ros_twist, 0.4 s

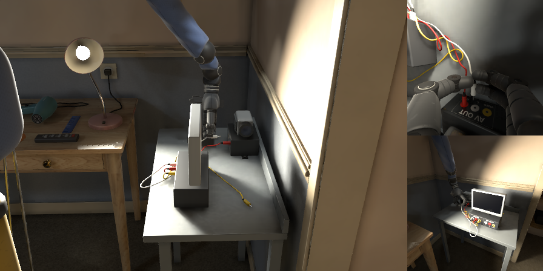R -100 -1003 45, -19 31 -93, 58 -72 -37, 0, tips 0 -14 158, 15 3 159, -15 11 160. Base. Camera -954 124 787, 55 -70 -46, -79 -62 0

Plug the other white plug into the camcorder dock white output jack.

twist: {linear: {x: -0.014, y: -0.021, z: -0.019}, angular: {x: 0.23, y: 0.05, z: -0.14}}
gripper: {position: 0.000}
thumb: {thumb_x: 0.000, thumb_y: 0.000, thumb_z: 0.000}
index: {index_x: 0.000, index_y: 0.000, index_z: 0.000}
middle: {middle_x: 0.000, middle_y: 0.000, middle_z: 0.000}
cmd_vel: {linear: {x: 0.000, y: 0.000}, angular: {z: 0.000}}
